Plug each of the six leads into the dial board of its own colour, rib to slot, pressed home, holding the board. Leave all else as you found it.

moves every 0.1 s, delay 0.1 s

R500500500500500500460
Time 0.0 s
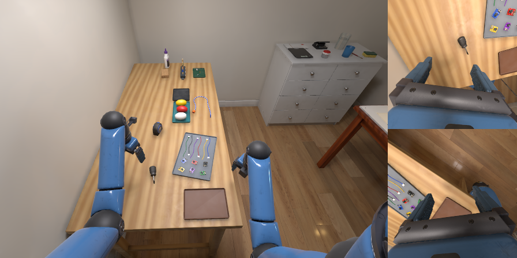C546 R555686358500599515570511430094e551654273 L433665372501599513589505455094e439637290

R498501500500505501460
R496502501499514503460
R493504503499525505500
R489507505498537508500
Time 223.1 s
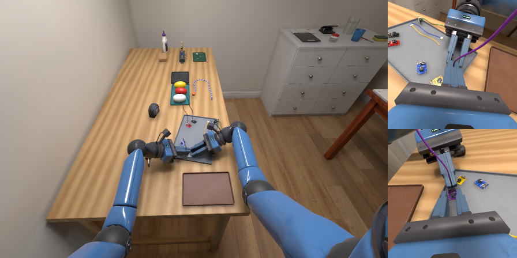C546 R497672380414547481478500598020e549635312 L494668380582548531534503406001e444643282

hold
L500507500497500501500
L500508500496500501500
L499510499
L499511499
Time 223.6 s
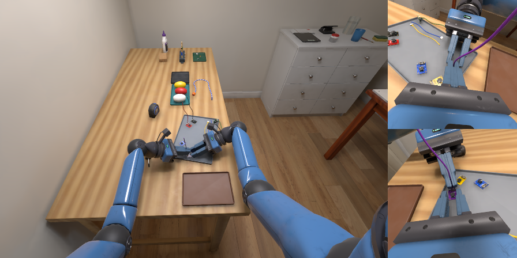C546 R497672380414547481478500598020e549635312 L494669380582548530534501406001e444642283

L499511499
L500510499
hold
hold
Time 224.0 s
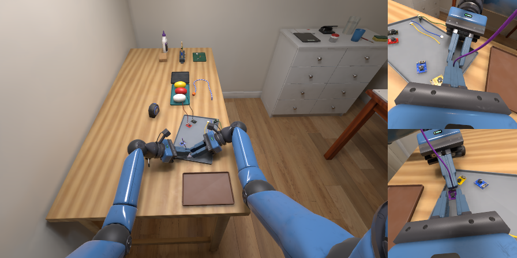C546 R497672380414547481478500598020e549635312 L494670381582548531534500406001e444642283

hold
L500507499
L500505499
L501502500
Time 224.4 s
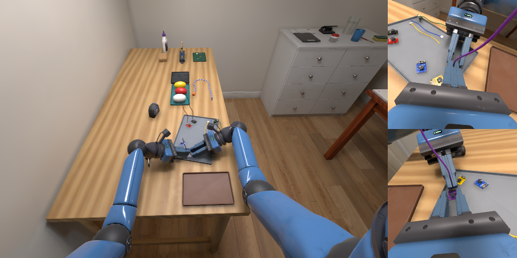C546 R497672380414547481478500598020e549635312 L494669380582548530535500406001e444642283

L501501500499500501521
L500500500
hold
hold
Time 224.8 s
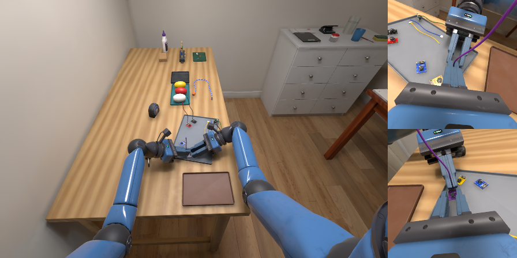C546 R497672380414547480478500598020e549635312 L494669380582549530534500406001e445642283

hold
hold
hold
L500498500
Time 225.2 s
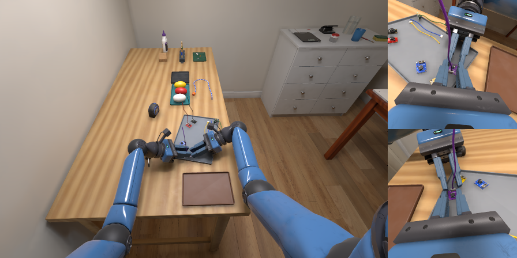C546 R497672380414547480478500598020e549635312 L494670380582549530534499406022e445642282

L500497500
L499496500
L496495499
L491493497
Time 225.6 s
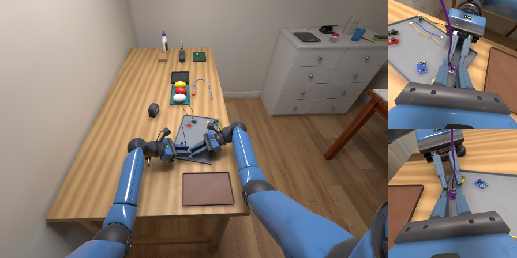C546 R497672380414547480478500598020e549635312 L494668380582549530535500406022e445642283

L486490496499500502500
R500496501 L483487502495496507500
R500493505500502500500 L483488511491491513500
R501491516500508500500 L485494522488484519500
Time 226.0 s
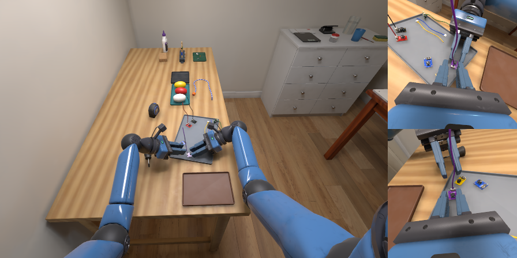C546 R497671380414547481478500598020e549634312 L487664380576557531539497408022e443642283

R503492528500514500500 L486501529487478522500
R505495539500520500500 L489505525491479518500
R506499547500525500500 L492506517495485513500
R506501548501525500500 L496504508498492507500
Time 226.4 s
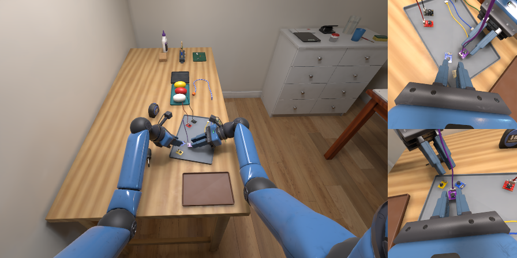C546 R498668394412547502502501600020e550633313 L481664391548579538564498423022e447636290

R506503545501523499500 L499500502
R505506532500518499500
R503508519500511500500
R502508508
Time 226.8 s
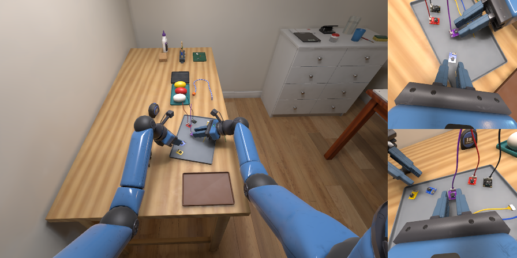C546 R501670411416547527531501595020e550631315 L481665392543582539567500426022e449635292

R501505502
R500502500500501500500
hold
hold
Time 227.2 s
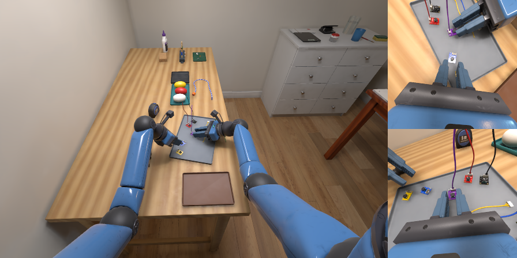C546 R501672412417547530534500594020e550631316 L481665392543582539567500426022e449635292

hold
hold
hold
hold
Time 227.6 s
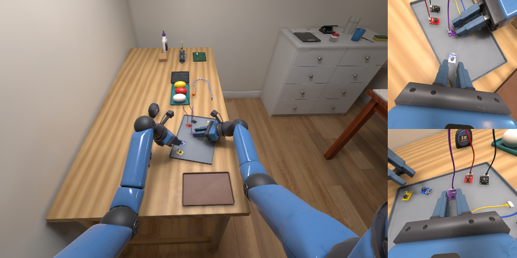C546 R501672412417547530534500594020e550631315 L481665392543582539567500426022e449635292

hold
hold
R500500500500500500510
R500500500500500500509
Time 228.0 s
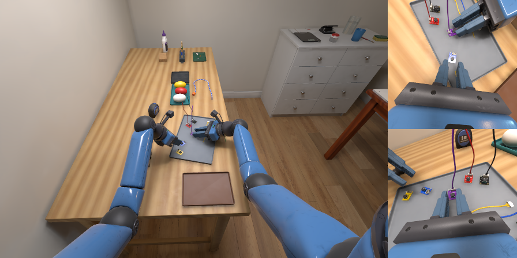C546 R501672412417547530534500594020e550631315 L481665392543582539567500426022e449635292

hold
hold
hold
R501498499
R503495499
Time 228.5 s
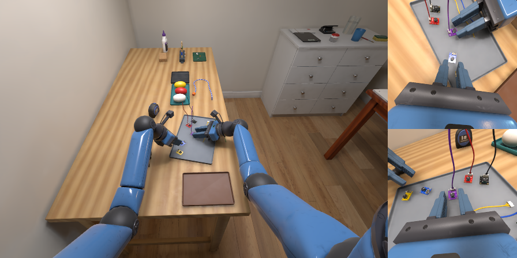C546 R501672412417547530534500594029e550631315 L481665392543582539567500426022e449635292

R508492497
R512489495 L500500500500500500508
R512489495 L504502503
R510491496 L508505507
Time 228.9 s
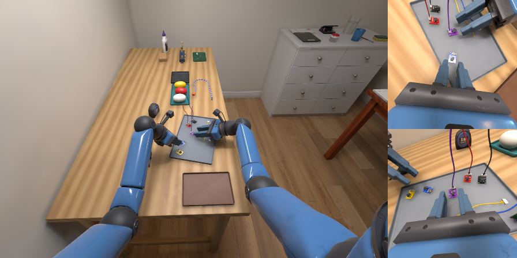C546 R504669411417547530534500594029e551633314 L481665392543582539567500426022e449635292

R506496498 L509507508
L508507507
L504504504
L501501501
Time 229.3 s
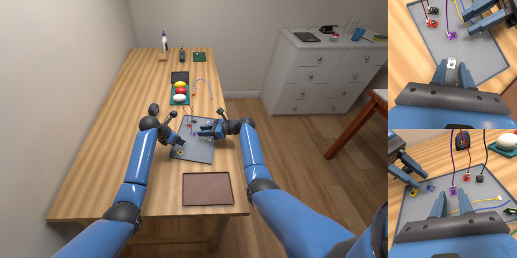C546 R507667410417547530534501594029e552634312 L484668395543582539567500426030e450633294

hold
hold
L501505501500499501500
L503510503499498501500
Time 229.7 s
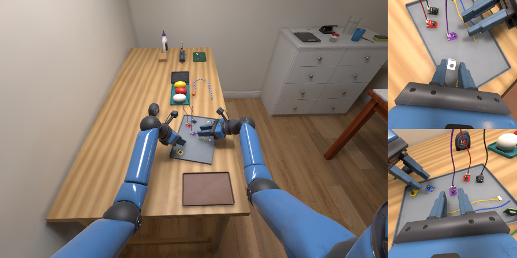C546 R507667410417547530534500594029e552634313 L485668396543581539567500426030e451633294

L503510502
L501508501
L500505500
L500502500500500500470
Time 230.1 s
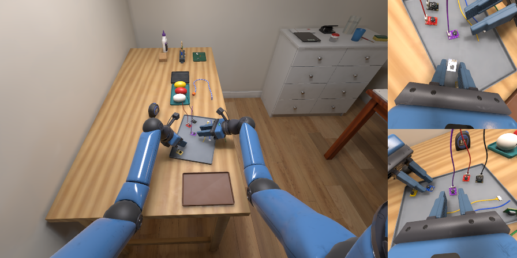C546 R507667410417547530534500594029e552634312 L486673396541582539569500427030e451632295

hold
hold
hold
hold
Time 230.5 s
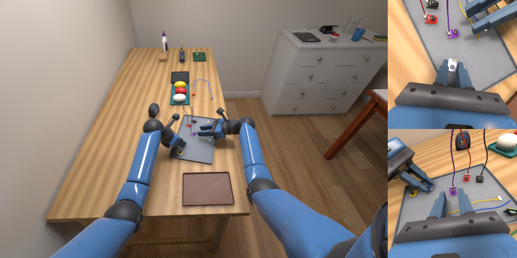C546 R507667410417547530534500594029e552634313 L486673397541582539569500427021e451632295

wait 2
L501496498500502500500
L504492495500505500500
L510492487500515500500
L516495478500524500500
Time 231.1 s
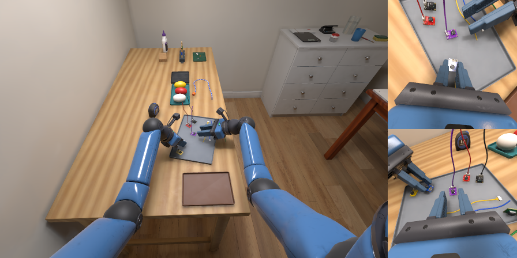C546 R507667410417547530534500594029e552634312 L486672396543582537566500425021e451632295

L516501478500524500500
L513506483500520499500
L507507490500511499500
L501505496
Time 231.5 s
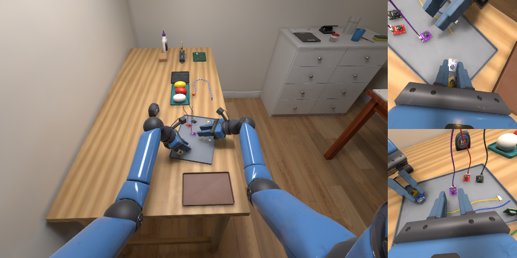C546 R507667410417547530534500594029e552634313 L493672387553582522537500407021e452631296

L500503499
R500499499
hold
hold
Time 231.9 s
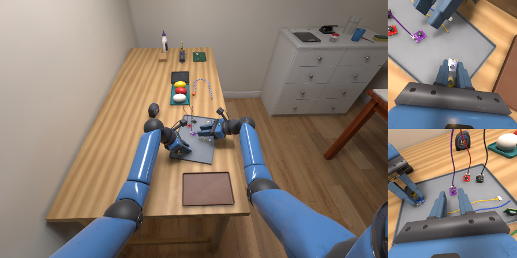C546 R507667410417547530534500594029e552634312 L493673386554582520535500406021e452632295

L500499500500500500510
L500499500500500500509
hold
hold
R500499500501499499500
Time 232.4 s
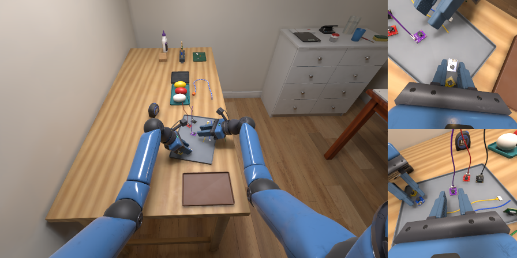C546 R507667410417547530534500594029e552634312 L493673386554582520535500406030e452632295

R500496500507495495500 L499497499
R500492499514490491500 L498493499
R501488497523482485500 L495487498501502501500
R503485497530476480500 L493482497503505503492
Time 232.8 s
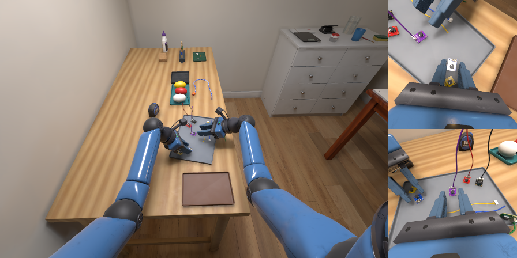C546 R507665410418550529526488596029e552634313 L493672386554582520535500406030e451632295

R504483497533473477500 L496484497510512507500
R505483497534471477500 L502488498518521511500
R506483498533469477500 L508493499523530515500
R507483499532468477500 L511497500526535519500
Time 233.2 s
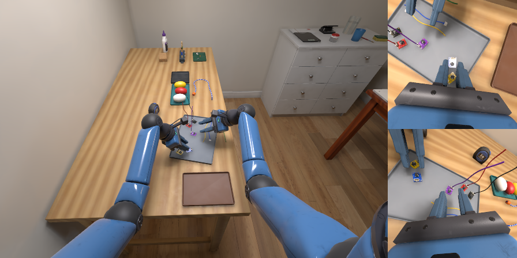C546 R509658409427563525477442578029e551632314 L492665385549584523516518403022e452633294

R508483500531467476500 L511500501526537521500
R509483501529466476500 L510501501525538522500
R509482502528465476500 L509500502524538523500
R509482503527464476500 L508501502523538524500
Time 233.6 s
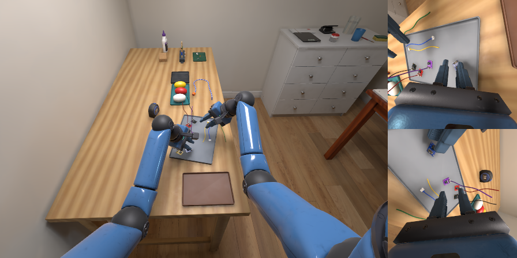C546 R512651409440576524427435522029e549629318 L496665385538586533454548425022e457635291

R510481504525463475500 L507502503522538525500
R511480505523463474500 L507502503521538525500
R511478506522462474500 L507502504520538526500
R510477506520462474500 L506502505519538528500
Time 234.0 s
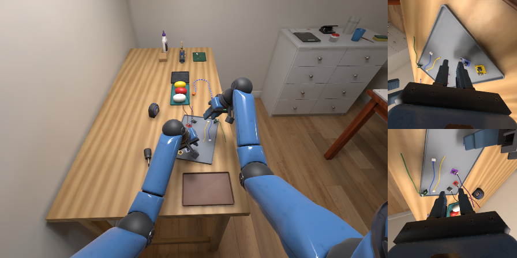C546 R517642410457586527415472456029e546624322 L499666387528586543409538483022e460636288

R510475507518461473500 L505501506518538529500
R510474508516460472500 L505501507517538529500
R509474508514461471500 L505501507516537530500
R508473508512461470500 L506500508515536531500
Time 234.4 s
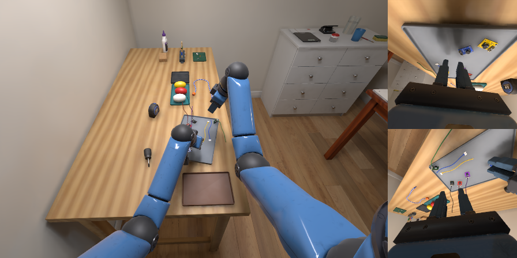C546 R522631414476592532455519413029e542618326 L502666390519582553410493544022e463637286

R506471508509461470500 L507499509515536532500
R505472508507463471500 L507499509514536533500
R503478506504471477500 L507499508513535534500
R502485504502480484500 L509498509513535534500
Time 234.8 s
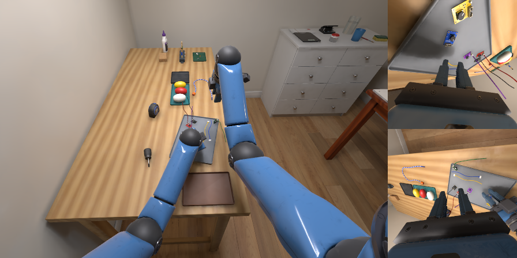C546 R525619417498592538523538410029e537611330 L505667393512577563461446574022e466637285

R501492502501490492500 L510499509513535535500
R501498500 L510498508512534536500
L511498507512532537500
R500500500500500500500 L512499508512532537500
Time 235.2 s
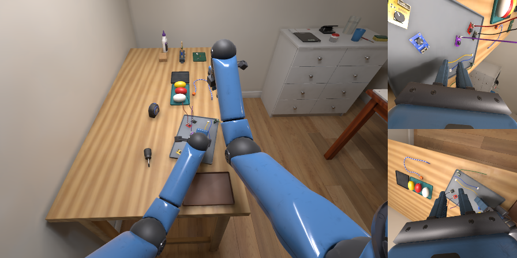C546 R525615418504592540545534417029e535608331 L509666397509569571535431563022e469636284

L514500507512532537500
L514500506512530538500
L513501505511528537500
L513502504510525534500
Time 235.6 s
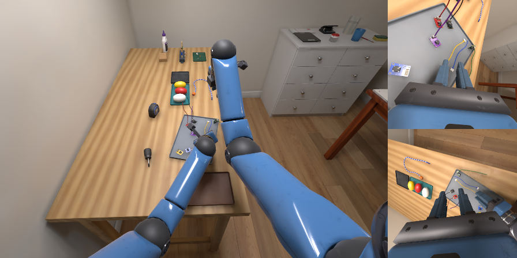C546 R525615418504592540545534417029e535608331 L515666401507560580590461521022e472636284

L510504503508518525500
L506504501505511515500
L502502500502505507500
hold
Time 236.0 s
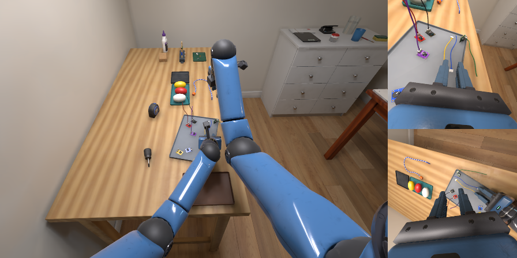C546 R525615418504592540545534417029e535608331 L519667402509553584600498491022e474635284

hold
L501505502500498499495
L502509505500497499500
L501509504
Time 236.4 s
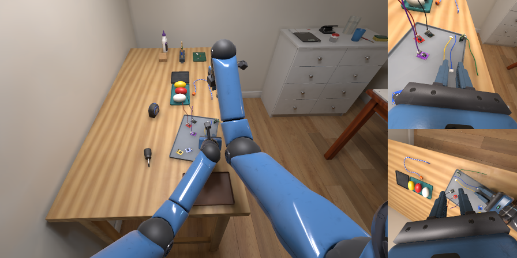C546 R525615418504592540545534417029e535608331 L520669403508553584600500491022e474635284

L500507501
L500506500
R500499499 L500503500
hold
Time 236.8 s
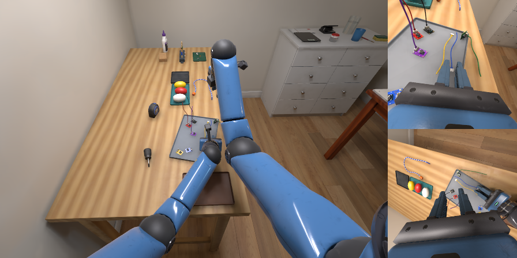C546 R525615418504592540545534417029e535608331 L520672404507553584600499492017e475633286

hold
hold
L500500499500500500491
hold
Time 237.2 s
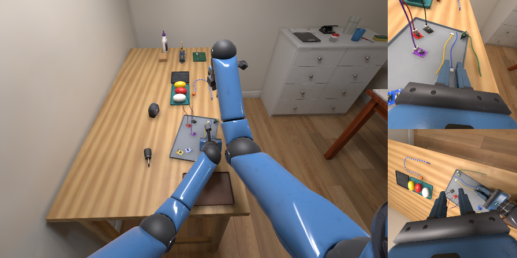C546 R525615418504592540545534417029e535608331 L520672404507553585600499492017e475633286

hold
L500500500
hold
hold
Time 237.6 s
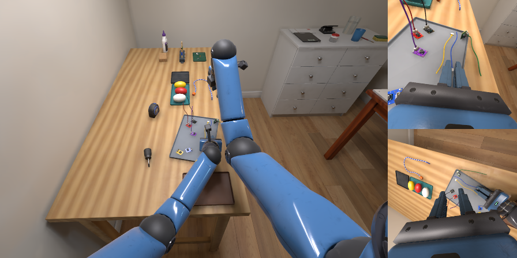C546 R525615418504592540545534417029e535608331 L520672404507553585600499492011e475633286

L500500500500500500497
L500500500500500500497
L500500500500500500497
L500500500500500500497
L500500500500500500497
L500500500500500500497
L500495500500500500497
L500489500500500500497
L500476500500499499497
L499463500499498498497
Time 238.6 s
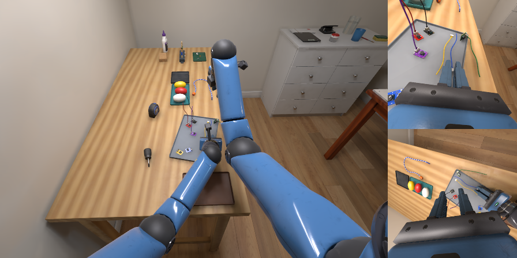C546 R525615418504592540545534417029e535608331 L520670404507553585600500492011e475633285

L495457500495495491497
L490458499491489481497
L486463498486482471497
L484470498481478464504
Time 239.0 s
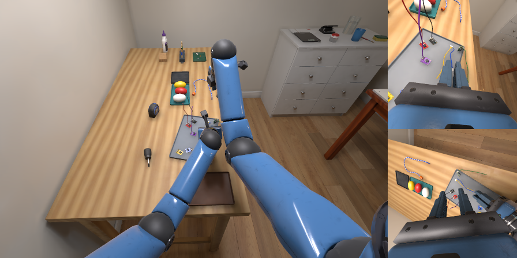C546 R525615418504592540545534417029e535608331 L518653403508558581599484502011e474632287

L483475497479475461500
L483478495478473461500
L484482494477472463500
L484484494475471464500
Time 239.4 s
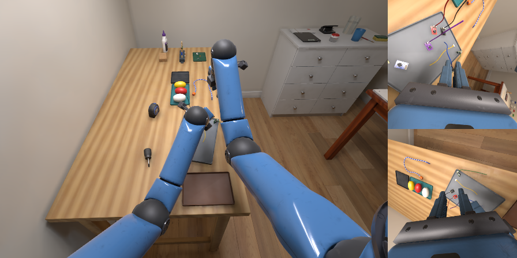C546 R525615418504592540545534417029e535608331 L511641402518573566567442546011e470627294

L485486493474470465500
L485487492474470465500
L486489492473470467500
L487491492471470468500
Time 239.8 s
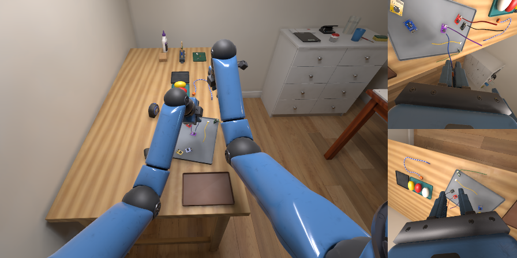C546 R525615418504592540545534417029e535608331 L504635399535580548504447585011e463623301

L489492492470470469500
L489492491470471469500
L489494491469472470500
L490496492467473470500
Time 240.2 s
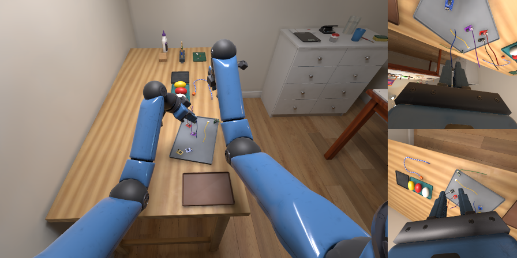C546 R525615418504592540545534417029e535608331 L499631395555577532449500586011e455621305

L490497493466474471500
R500500500500500500497 L490498493465476471500
R493501495501501500500 L489499494463477471500
R483503487501502501500 L489501494462479471500
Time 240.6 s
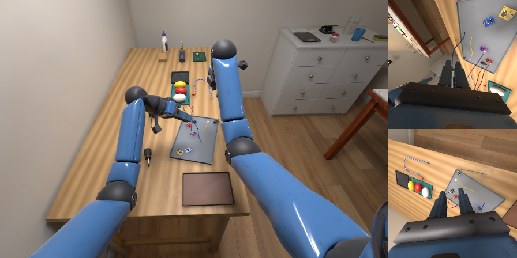C546 R525615418504592540545534417029e535608331 L495630392576561522436563544011e447623304

R469508477502503502500 L488503494462481471500
R457513468503504503500 L487505496462483470500
R451519463503504503500 L486507496461486470500
R450523462502505504500 L485509497460488469500
